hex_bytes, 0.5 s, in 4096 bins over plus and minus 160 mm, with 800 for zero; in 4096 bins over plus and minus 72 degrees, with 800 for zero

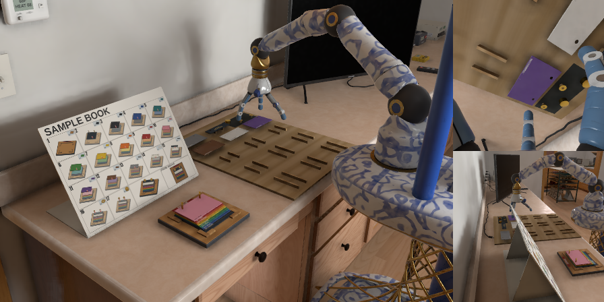R 125 662 1626, 0 100 0, -77 0 63, 142, tips 0 -112 126, 70 40 147, -69 40 147. Base. Camera 1492, 0 45 89, 100 -1 0

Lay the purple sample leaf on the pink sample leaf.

69188980C800800800000800800800800800800800800800800800800
